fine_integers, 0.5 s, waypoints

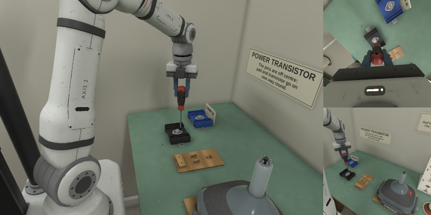R 439 299 960, 1 -1 -100, 87 -49 1, 31. Camera 189 -386 1285, 21 86 -47, 97 -24 -1
43917,29941,95967,27039,15777,26,3105

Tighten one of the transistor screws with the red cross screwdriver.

44020,29730,95958,31303,-1600,-9,2165
